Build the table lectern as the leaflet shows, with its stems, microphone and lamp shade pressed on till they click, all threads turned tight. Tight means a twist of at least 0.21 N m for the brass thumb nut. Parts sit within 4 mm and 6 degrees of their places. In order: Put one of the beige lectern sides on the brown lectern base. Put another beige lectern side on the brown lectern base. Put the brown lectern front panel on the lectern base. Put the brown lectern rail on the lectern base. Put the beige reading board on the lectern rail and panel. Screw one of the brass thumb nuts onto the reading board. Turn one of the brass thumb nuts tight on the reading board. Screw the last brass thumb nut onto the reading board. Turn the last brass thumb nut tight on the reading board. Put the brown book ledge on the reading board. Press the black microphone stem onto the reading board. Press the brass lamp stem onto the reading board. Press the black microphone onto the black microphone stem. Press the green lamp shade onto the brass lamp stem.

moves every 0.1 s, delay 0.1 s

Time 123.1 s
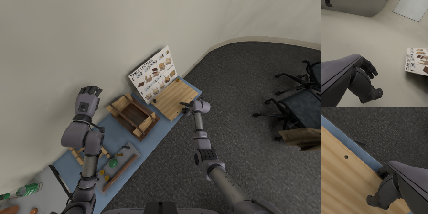C567 R548704340429538559527592474034t515524624i523573625m505572626r489540566l473538559e560647237 L426620316483562576470570436036t515478624i523428625m505428625r487428622l466427609e420647195 E500567

R501490498508508506500
R501491497509509508500t500503500
R502491498510509508500t500503500m500499499
R501492497511509508500t500503500
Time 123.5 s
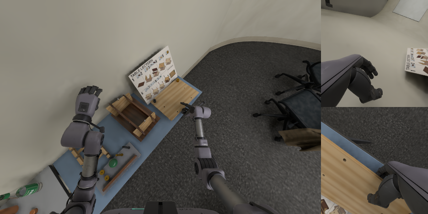C566 R544699342434523571517597484034t515527624i523576626m505576626r489540566l473538559e556649231 L421619319483562576470570436036t515478624i523428625m505428625r487428622l466427609e415647198 E500567

R500492497512509507500t500503500
R500494497513508507500t500503500i500498499m500499499
R500496498513507507500t500503500i500499499
R500497498513505507500i500499500m500499500
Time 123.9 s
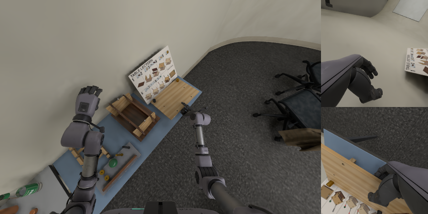C566 R544696341442503581505600500033t515531624i523578625m505578625r489540566l473538559e556651222 L421619319483562576470570436036t515478624i523428625m505428625r487428622l466427609e415647198 E500567

R500498498512504507500t500502500i500499500m500499500
R501500498510502506500t500502500i500499500m500499500
R501501499508500504500t500502500i500499500m500499500
R501501499505500503500t500502500i500499500m500499500
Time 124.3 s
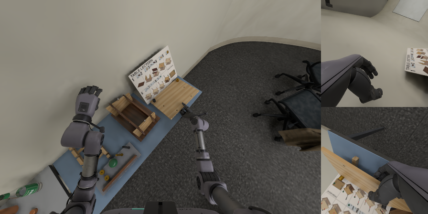C566 R545695340446485583496599516032t515533624i523580625m505579626r489540566l473538559e558652219 L421619319483562576470570436036t515478624i523428625m505428625r487428622l466427609e415647198 E500567

R501500500503500502500t500502500i500499500m500499500
Ri500499500
Rt500502501i500499500
Rt500502501i500499500m500499500
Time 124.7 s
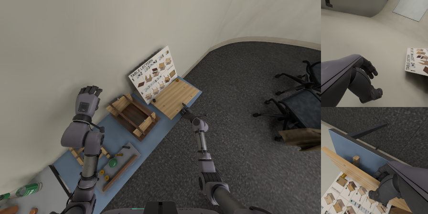C566 R545695340446480582494598520031t515535624i524581626m505580626r489540566l473538559e559652218 L421619319483562576470570436036t515478624i523428625m505428625r487428622l466427609e415647198 E500567

Rt500503500i500500499
Rt500505500
Rt500505500m500499500
Ri500500501m500499499
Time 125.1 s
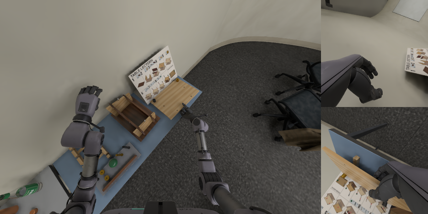C566 R545695340446480582494598519029t515538625i524582625m505582626r489540566l473538559e559652218 L421619319483562576470570436036t515478624i523428625m505428625r487428622l466427609e415647198 E500567

Rt501506498i500497501m500496499
Rt503522490i499488499m500487497r500500498l500500498
Rt505536478i498478496m500478494r500500497
Rt506538473i498475495m500475492l500500497
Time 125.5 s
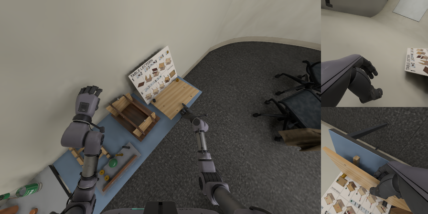C566 R545695340446480582494598519019t516547623i524581626m505580625r489540565l473538559e559652218 L421619319483562576470571436036t515478624i523428625m505428625r487428622l466427609e415647198 E500567

Rt506531477i498477495r500500497
Rt507532477i498476494m500476492r500500497l500500498
Rl500500498
Rr500500497l500500498
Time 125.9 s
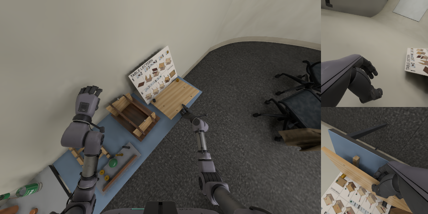C566 R545695340446481582494598519009t515553620i523577625m505577624r489540561l473538556e559652218 L421619319483562576470570436036t515478624i523428625m505428625r487428622l466427609e415647198 E500567

Rl500500498
hold
R499497501r500501498l500501498
hold
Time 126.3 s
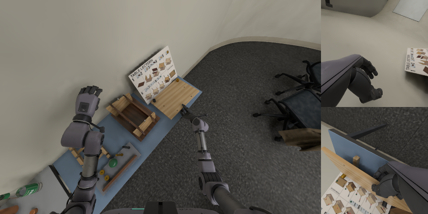C566 R545695340446481582494598519009t515553620i523577625m505577624r489540559l473538554e559652218 L421619319483562576470570436036t515478624i523428625m505428625r487428622l466427609e415647198 E500567

hold
Rr500501499l500501499
hold
R500498501502500502500
R501500499506499505500r500501499l500501499
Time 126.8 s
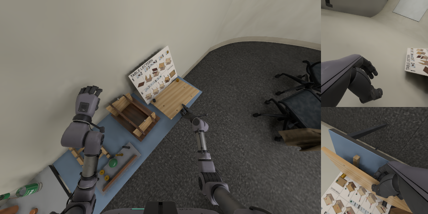C566 R545695340446481582494598519010t515553620i523577625m505577624r488542556l472539552e559652218 L421619319483562576470570436036t515478624i523428625m505428625r487428622l466427609e415647198 E500567

R504501496510499507500
R506498495511500509500t508534475
R505493496511500510500
R504486498511500509500t509536473i498479495
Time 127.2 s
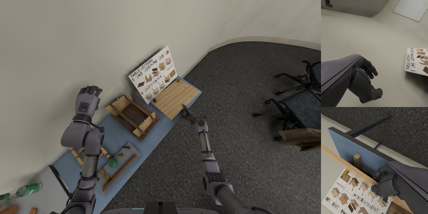C567 R551695335449465579483594531011t515551622i523577625m505577624r488543556l472540551e571652215 L426620316483562576470570436036t515478624i523428625m505428625r487428622l466427609e420647195 E500567

R504482499510500508500
R503478498508500507500
R502476497506500505500
R502472497
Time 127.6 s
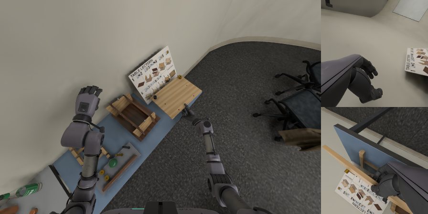C566 R548687337453455576476589538011t515551622i523577625m505577624r488543556l472540551e570651217 L421619319483562576470570436036t515478624i523428625m505428625r487428622l466427609e415647198 E500567

R503472497503499502500
R502480499
hold
hold
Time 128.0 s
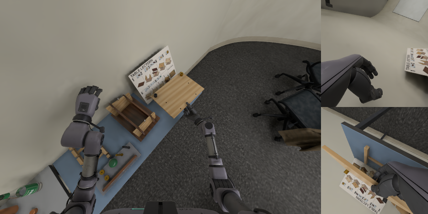C566 R550679336452454575475589539011t515551622i523577625m505577624r488543556l472540551e571651212 L421619319483562576470570436036t515478624i523428625m505428625r487428622l466427609e415647198 E500567

hold
R497492492504499503500
R494487481504497504500
R492484472505495504500
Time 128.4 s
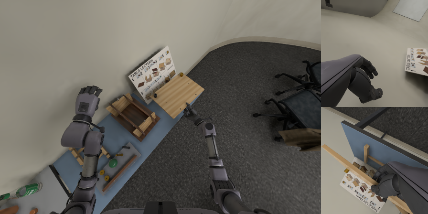C566 R549678333452452574474588540011t515551622i523577625m505577624r488543556l472540551e572651210 L421619319483562576470571436036t515478624i523428625m505428625r487428622l466427609e415647198 E500567

R491483467505494504500
R491480463506494505500
R490478459506493506500
R489477458507493506500t509537472m500477493
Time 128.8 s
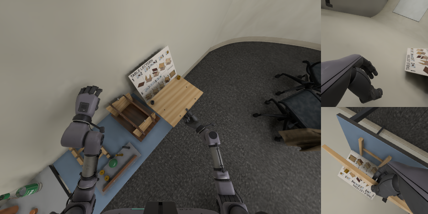C566 R545671318449448568467585541011t515551622i523577625m505577624r488543556l472540551e576649197 L421619319483562576470571436036t515478624i523428625m505428625r487428622l466427609e415647198 E500567

R488476458507493506500
R488476458506493507500
R488478459506493507500
R488477458506492506500
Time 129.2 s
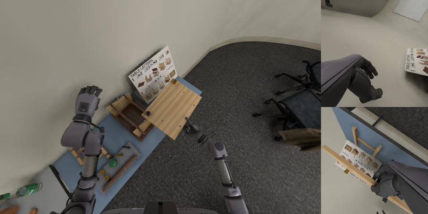C566 R540661297446440559456580541011t515551622i523577625m505577624r488543556l472540551e585642179 L421619319483562576470570436036t515478624i523428625m505428625r487428622l466427609e415647198 E500567

R488477458506492506500
R489480462505493506500
R491483469505494506500
R492485475504495506500
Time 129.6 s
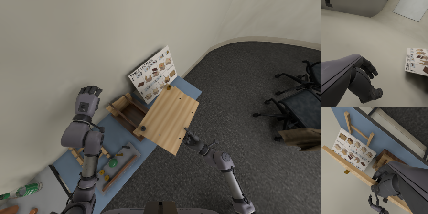C566 R536652280444434551447575539011t516551622i523577625m505577624r488543556l472540551e592634169 L421619319483562576470570436036t515478624i523428625m505428625r487428622l466427609e415647198 E500567

R494488480504497505500
R496493489
hold
hold
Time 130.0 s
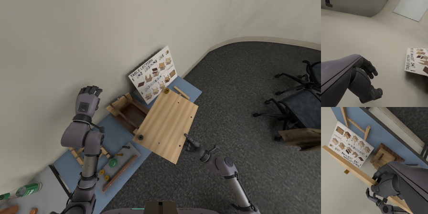C566 R535649274445432549444573539011t516551622i523577625m505577624r488543556l472540551e595631166 L421619319483562576470570436036t515478624i523428625m505428625r487428622l466427609e415647198 E500567

Rt510537471
R499498500502499503500
hold
R499496501502500503500 L500498500
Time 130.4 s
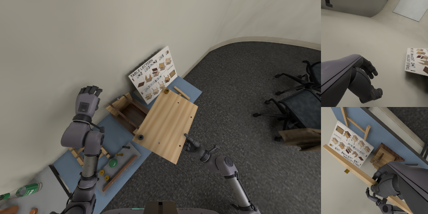C566 R535649274445432548444573539011t517551622i523577625m505577624r488543556l472540551e595631167 L421619319483562576470570436036t515478624i523428625m505428625r487428622l466427609e415647198 E500567

R498489502e496494501 L500491500e500491500
R498481501503500503500e496485501 L500483501e500482500
R499474501e498479501 L500476501e500477501
R499472501e501478501 L500474500e498478503
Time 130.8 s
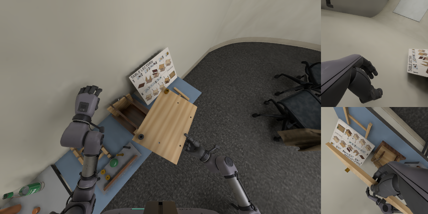C567 R536651271445431547443572540011t517551621i523577625m505577624r488543556l472540551e596634165 L422620317483562576470571436036t515478624i523428625m505428625r487428622l466427609e416650196 E500567

R499474501502500503500e501479500 L500475500e498479502
R499477501e498481500 L500479501e500480501
R499481501e496482500 L500482501e502480499
R499487501e493486500 L500489500e504482496
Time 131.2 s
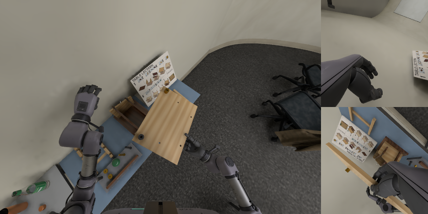C567 R533647272446431548443572540011t517551621i523577625m505577624r488543556l472540551e593630165 L419617318483562576470571436036t515478624i523428625m505428625r487428622l466427609e412646198 E500567

hold
hold
hold
hold
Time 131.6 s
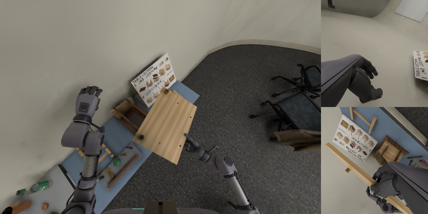C568 R535652269446430547443572540011t517551621i523577625m505577624r488543556l472540551e594634163 L420622315482562576471570435036t515478624i523428625m505428625r487428622l466427609e415649193 E500567

hold
B500500502
B502497506
B504493514
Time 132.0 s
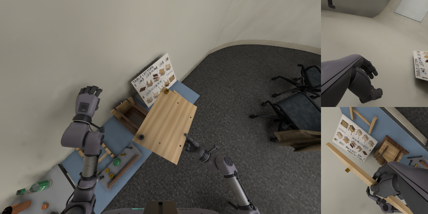C568 R534651270446430547443572540011t517551621i523577625m505577624r488543556l472540551e594634163 L420621315482562576471570435036t515478624i523428625m505428625r487428622l466427609e415649193 E500567

B506489522
B508485530
B511481537
B513478544
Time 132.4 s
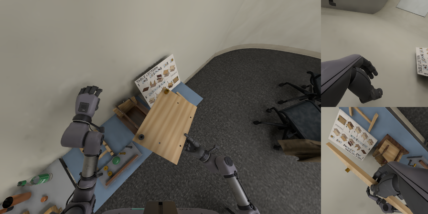C566 R536649273445430547442572539011t517551621i523577625m505577624r488543556l472540551e596631165 L421619316482562576471570435036t515478624i523428625m505428625r487428622l466427609e417647196 E500567

Rt507537471m500478494 B515475552
R499498502 B517472558
B519469563
B521467568
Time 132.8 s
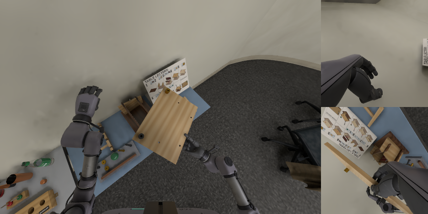C566 R534651278444430545441571537011t516552621i523577625m505578624r488543556l472540551e598633174 L417621317479562575473571434036t515478624i523428625m505428625r487428622l466427609e417648196 E500567

B522465572
R499497501503500501500 B523463576
B524461580
B526460583
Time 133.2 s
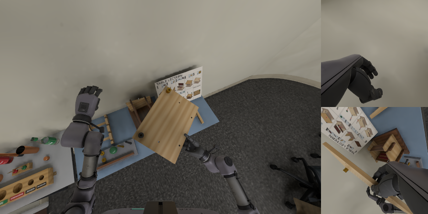C567 R537650274444430545441572538011t515552621i523577625m505578624r488543556l472540551e598632166 L421620315480562575473571434036t515478624i523428625m505428625r487428622l466427609e418647194 E500567

L500499501 B527459584
R499498502 B526460583
B526460584
R498498501502500501500 B526460584
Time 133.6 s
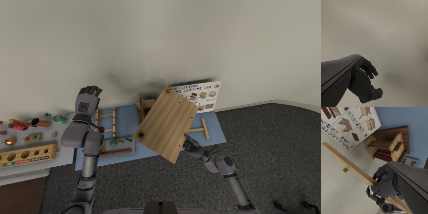C566 R537650279443430543440571537011t515551621i523577625m505578624r488543556l472540551e603632177 L420620317478562575475571434036t515478624i523428625m505428625r487428622l466427609e422647196 E500567

B525461582
R499498501 B524462579
B523463577
R499498501502499501500 B522464573
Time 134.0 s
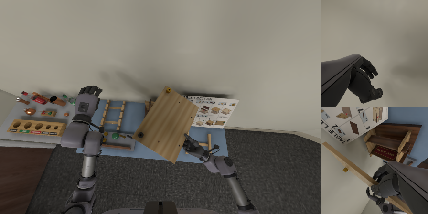C566 R532651274443431544441572537011t516552621i523577625m505578624r488543556l472540551e598633171 L416620313479562575474571434036t515478624i523428625m505428625r487428622l466427609e417648192 E500567

B521466569
B519469563
Rt510538470m500477493 B517472558
B515475552
